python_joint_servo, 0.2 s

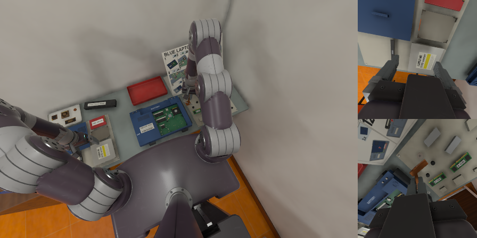R joints 15 63 -4 110 -1 11 18, 431 -285 87, 0 0 -100, -53 -85 0, 7. L joints 30 41 29 100 1 11 -31, 362 362 102, 0 -1 -100, 0 -100 1, 94. Torso joints 824. Base. Camera -2 -23 873, 37 -16 -91, -40 -92 0
right.servo_j([0.255, 1.091, -0.069, 1.924, -0.010, 0.194, 0.317])
right.gripper.move(0.007)
left.servo_j([0.526, 0.710, 0.511, 1.741, 0.024, 0.184, -0.550])
left.gripper.move(0.094)
torso.move(0.824)
base.move(0.000, 0.000, 0.000)

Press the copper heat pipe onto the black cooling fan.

right.servo_j([0.129, 1.056, -0.038, 1.981, 0.033, 0.142, 0.400])
right.gripper.move(0.000)
left.servo_j([0.527, 0.710, 0.511, 1.741, 0.027, 0.184, -0.554])
